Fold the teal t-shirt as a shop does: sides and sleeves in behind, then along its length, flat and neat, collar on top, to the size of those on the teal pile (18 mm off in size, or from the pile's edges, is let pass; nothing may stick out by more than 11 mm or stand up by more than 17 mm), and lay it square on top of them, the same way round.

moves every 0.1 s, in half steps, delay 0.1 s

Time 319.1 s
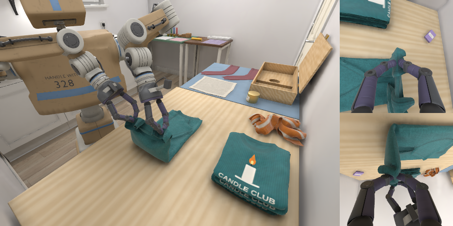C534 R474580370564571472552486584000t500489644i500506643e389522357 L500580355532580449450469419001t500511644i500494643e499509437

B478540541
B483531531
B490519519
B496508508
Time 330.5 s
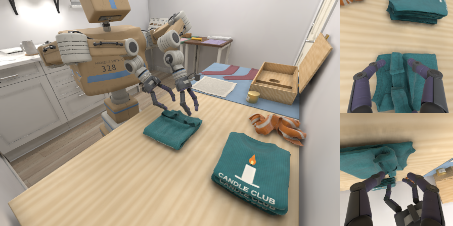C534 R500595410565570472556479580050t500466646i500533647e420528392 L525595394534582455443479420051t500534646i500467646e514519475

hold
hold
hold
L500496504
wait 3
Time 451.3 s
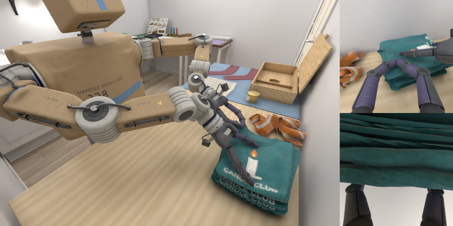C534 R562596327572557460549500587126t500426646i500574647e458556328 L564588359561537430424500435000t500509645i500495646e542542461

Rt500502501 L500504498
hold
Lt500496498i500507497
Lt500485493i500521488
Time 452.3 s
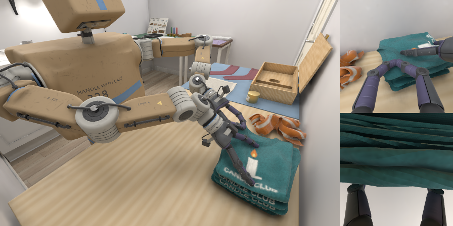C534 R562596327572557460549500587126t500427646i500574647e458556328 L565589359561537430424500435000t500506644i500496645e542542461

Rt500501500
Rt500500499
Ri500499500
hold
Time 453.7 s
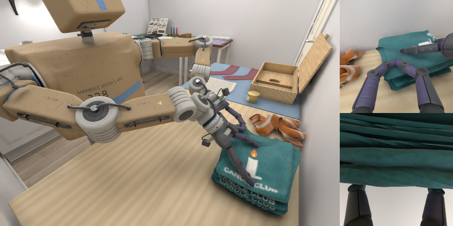C534 R562596327572557460549500587126t500427647i500574647e458556328 L565592359561537430424500435000t500505644i500496645e542544461

Rt500501500 L496506500
Rt500501500 L498508500500500500500
Rt500499500 L498508500
Rt500500501 L496506500
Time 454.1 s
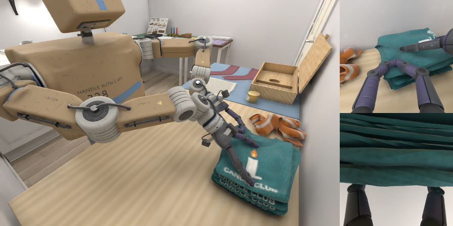C534 R562596327572557460549500587126t500427646i500574647e458556328 L565594359560538430424500435000t500505644i500496645e542545460

Rt500501500 L496504500
Rt500501500 L498504500
hold
Rt500499500
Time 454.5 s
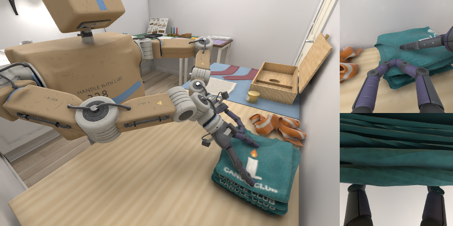C534 R562596327572557460549500587126t500427646i500574647e458556328 L564596359560538430424500435000t500505644i500496645e542545460

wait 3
L498500500
L498502500
Rt500500499
L498502502
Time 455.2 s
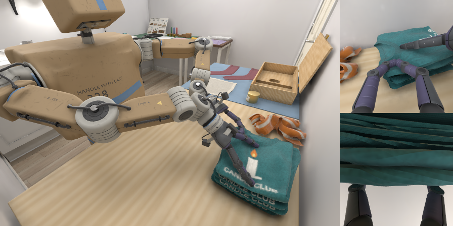C534 R562596327572557460549500587126t500426646i500574647e458556328 L564596359560537430424500435000t500505644i500496645e542546460

Rt500499499
Rt500499500 L498502500
L498504500
Rt500501501
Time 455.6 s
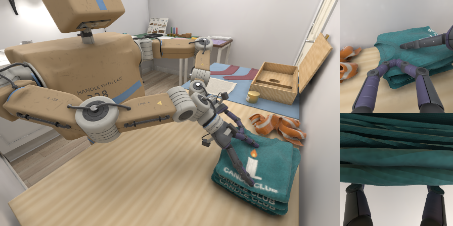C534 R562596327572557460549500587126t500425646i500574647e458556328 L564596358560537430424500435000t500505644i500496645e542546460

hold
hold
Rt500501500 L498504500
hold
L498504502
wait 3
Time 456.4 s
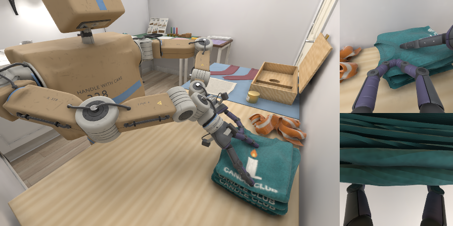C534 R562596327572557460549500587126t500426647i500574647e458556328 L564596358560537429424500435000t500505644i500496645e542546460

Rt500501501
hold
Rt500502501 L498506500
Ri500498500
Rt500501500 L498504502
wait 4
L498500500
L498496500
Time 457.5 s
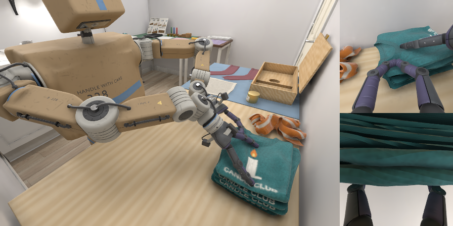C534 R562596327572557460549500587126t500426646i500574646e458556328 L564596359560537430424500435000t500505644i500496645e542546460

L498488500
Ri500499501 L500478502500502502500
L500472502498502504500
L498470500498502504500
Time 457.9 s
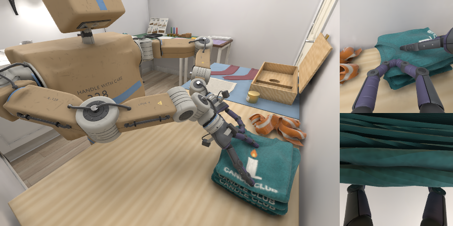C534 R562596327572557460549500587126t500426646i500574646e458556328 L565593359559538429424499436000t500505644i500496645e542544462

Ri500498501 L498474500498502504500
L500476500498502504500
L500478500498502504500
L502480502498504504500
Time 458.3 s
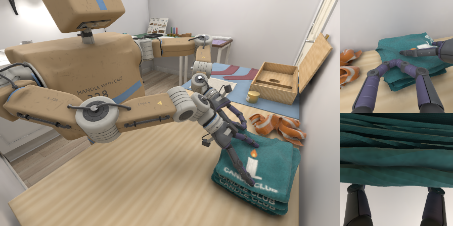C534 R562596327572557460549500587126t500426646i500574647e458556328 L565588359557538427423495437000t500505644i500496645e542542464

L506482504
L510482509498502502500
L515484511498502504500
L519484515496502504500t500477486
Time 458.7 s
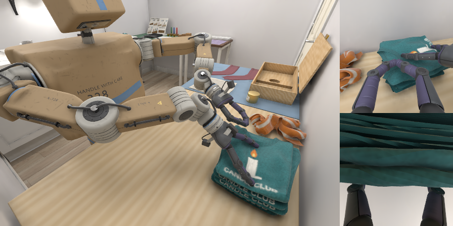C534 R562596327572557460549500587126t500426646i500574647e458556328 L567586360555539426422492438000t500505644i500496645e542540467

Ri500499501 L525486520498502504500t500483490i500528482
Rt500502501 L527486520498504504500t500489494i500520489
L529488520498504504500t500496497i500510495
L531490522498502504500t500502500i500501500
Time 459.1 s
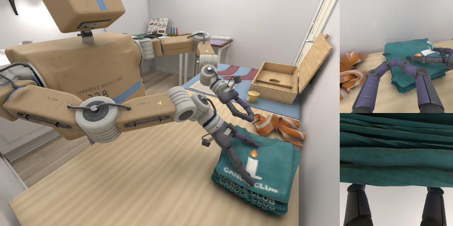C534 R562596327572557460549500587126t500427647i500574647e458556328 L574583365552539424421489440000t500507645i500496646e541540474

L523494517i500500499
Rt500501500 L513494511t500501499
L504496504498500500500t500500499i500501499
Lt500495498i500507497
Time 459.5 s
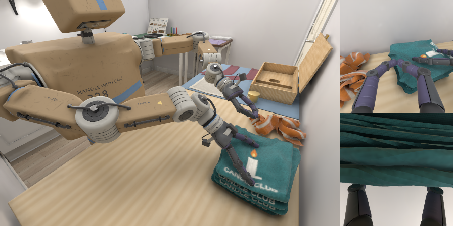C534 R562596327572557460549500587126t500427647i500574647e458556328 L577583367551539423420487441000t500510644i500495645e540541477

Rt500500501 L498498500500500500500t500485492i500521487
Ri500499500 Lt500483491i500525484
Rt500501500 Lt500490495i500515491
Rt500501500 Lt500498499i500505498
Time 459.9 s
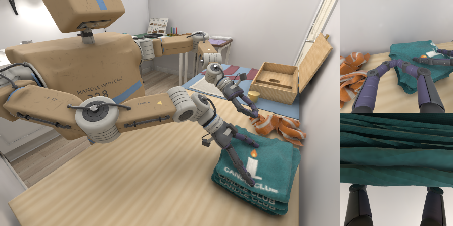C534 R562596327572557460549500587126t500427647i500574647e458556328 L578583367551539423420487441000t500508644i500496645e540541477

Rt500500499i500499500 Lt500501500i500501500
Rt500499500 Lt500493500i500500501
Lt500477497i500495507
Lt500463490i500492510
Rt500500499 Lt500462484i500495507
Lt500476487i500501502
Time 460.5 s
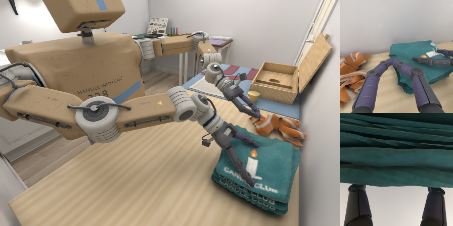C534 R562596327572557460549500587126t500426647i500574647e458556328 L578583367551539423420487441000t500486643i500478655e540541477

Rt500499499 Lt500485489i500506501
Lt500488489i500509500
Lt500498495i500514496
Rt500501501 Lt500507499i500519483
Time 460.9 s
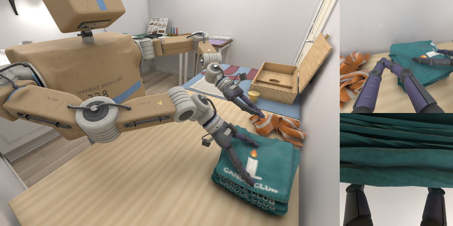C534 R562596327572557460549500587126t500425646i500574646e458556328 L578583367551539423420487441000t500479640i500469658e540541477

Lt500517502i500514464
Rt500502501 Lt500523504i500508457
Lt500516502i500505466
Lt500508501i500499485
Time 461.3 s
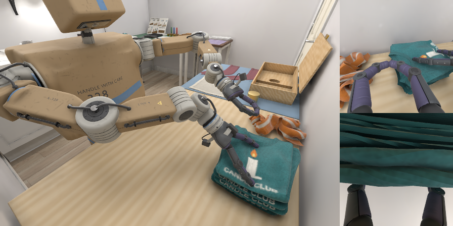C534 R562596327572557460549500587126t500426646i500574646e458556328 L577583367551539423420487441000t500499642i500485620e540541477

Lt500502501i500499496
Lt500502502i500502496
Lt500500501i500503497
Lt500511506i500499511
